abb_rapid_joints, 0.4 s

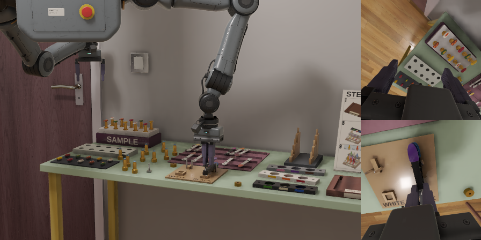R joints -7 89 -98 115 16 -25 112, -33 -459 54, 0 0 -100, -48 -88 0, 12. L joints 34 -16 -30 76 13 -114 22, 533 -44 283, 0 0 -100, 0 -100 0, 94. Torso joints 670. Base. Camera -1977 -113 582, 97 -12 -19, -13 -99 0
T_ROB_R: MoveAbsJ [-6.5,89.2,-98.2,114.8,16.2,-24.9,111.8], vmax, fine, tool0;
T_ROB_R: g_MoveTo 11.6;
T_ROB_L: MoveAbsJ [34.2,-15.8,-30.3,76.3,12.9,-113.8,21.7], vmax, fine, tool0;
T_ROB_L: g_MoveTo 94.0;
Set_torso [669.9];
Set_base [0.0,0.0,0.0];

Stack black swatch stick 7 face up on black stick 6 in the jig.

T_ROB_R: MoveAbsJ [-6.4,88.8,-97.9,114.2,15.7,-24.8,112.2], vmax, fine, tool0;
T_ROB_R: g_MoveTo 7.8;
Set_base [-0.1,0.0,0.0];
